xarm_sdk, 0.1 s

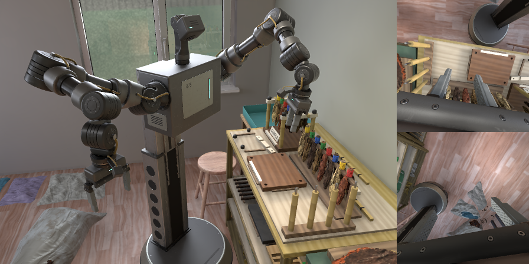R 270 -600 334, 0 0 -100, 0 -100 0, 110. L 540 63 378, -13 -11 -99, -66 75 0, 46. Camera 951 -1022 931, -56 69 -46, 79 62 -3
right.set_servo_cartesian([270.2, -600.2, 334.2, 180.0, 0.0, 0.0])
right.set_gripper_position(850)
left.set_servo_cartesian([539.9, 63.2, 377.5, 179.8, -9.9, -138.4])
left.set_gripper_position(353)

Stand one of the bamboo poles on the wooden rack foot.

right.set_servo_cartesian([269.8, -600.1, 334.3, 180.0, 0.0, -0.1])
left.set_servo_cartesian([586.9, 47.3, 378.3, 180.0, -14.9, -117.7])
